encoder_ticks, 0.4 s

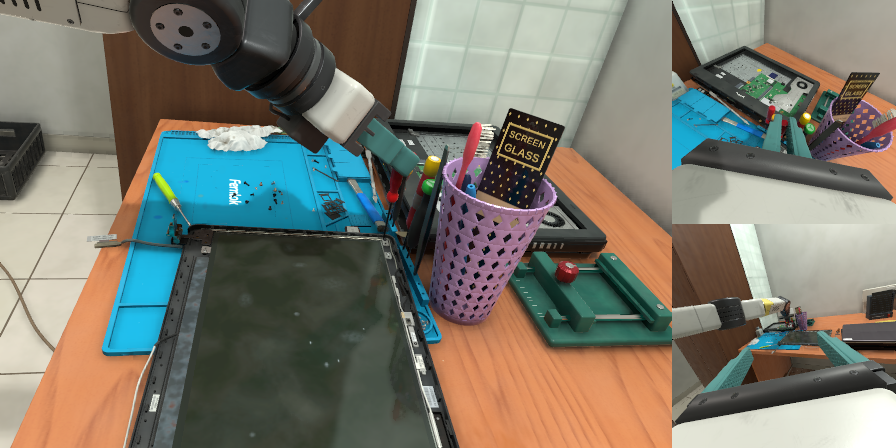R joints 18 40 1 123 87 77 13, 562 -25 256, 30 95 -7, 95 -30 1, 110. L joints 11 93 -95 35 58 37 40, 804 682 118, 29 75 -59, 93 -36 -1, 11. Camera 1042 243 343, -48 69 -54, 77 62 12
2255,2507,2054,3450,3034,2928,2201,110,2174,3105,963,2448,2705,2471,2505,11

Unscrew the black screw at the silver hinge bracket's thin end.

2254,2507,2054,3450,3034,2928,2201,110,2139,3026,1148,2596,2798,2322,2170,0
